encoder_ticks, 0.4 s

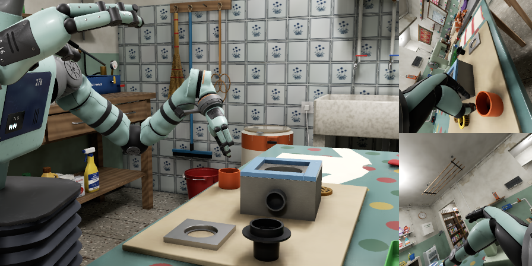R joints 16 39 58 124 -99 69 -154, 423 -398 353, 47 88 -3, 81 -42 42, 81, tips 13 -10 103, 18 89 104, 3 90 105. L joints 40 42 0 115 99 -104 -7, 536 215 100, 32 3 -95, -32 94 -8, 5, tips 13 -26 104, 13 -52 105, 5 -37 62. Torso joints 146. Camera 581 -894 326, -10 98 -16, 100 10 -1
2225,2496,2706,3464,922,2834,291,81,13,-10,103,18,89,104,3,90,105,2498,2521,2047,3355,3171,862,1974,5,13,-26,104,13,-52,105,5,-37,62,146

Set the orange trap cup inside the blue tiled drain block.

2226,2496,2707,3464,923,2834,292,81,13,-10,103,18,89,104,3,90,105,2497,2503,2025,3362,3115,857,1908,6,13,-26,104,13,-52,105,5,-37,62,146
